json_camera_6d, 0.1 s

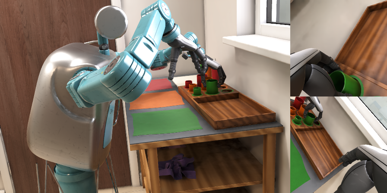R 134 -76 1030, 9 96 28, 88 -21 43, 96, tips 15 -12 123, 21 106 124, 4 106 125. L 302 -54 1411, 9 96 28, -95 0 30, 44, tips 15 -14 124, 21 -72 125, 4 -74 125. Base. Camera 442, -9 -96 -28
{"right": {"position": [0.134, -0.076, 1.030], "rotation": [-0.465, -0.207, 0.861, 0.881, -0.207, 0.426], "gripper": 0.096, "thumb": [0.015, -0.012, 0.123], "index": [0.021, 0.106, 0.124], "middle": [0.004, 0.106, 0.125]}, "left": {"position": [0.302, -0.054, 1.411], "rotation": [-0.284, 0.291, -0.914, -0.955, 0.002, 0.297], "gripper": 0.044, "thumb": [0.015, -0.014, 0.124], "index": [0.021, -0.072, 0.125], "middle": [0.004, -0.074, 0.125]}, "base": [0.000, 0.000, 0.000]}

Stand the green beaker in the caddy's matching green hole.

{"right": {"position": [0.134, -0.076, 1.029], "rotation": [-0.464, -0.207, 0.861, 0.881, -0.207, 0.425], "gripper": 0.096, "thumb": [0.015, -0.012, 0.123], "index": [0.021, 0.106, 0.124], "middle": [0.004, 0.106, 0.125]}, "left": {"position": [0.302, -0.049, 1.412], "rotation": [-0.285, 0.291, -0.913, -0.955, 0.000, 0.298], "gripper": 0.029, "thumb": [0.016, -0.034, 0.121], "index": [0.020, -0.060, 0.122], "middle": [0.004, -0.067, 0.123]}, "base": [0.000, 0.000, 0.000]}
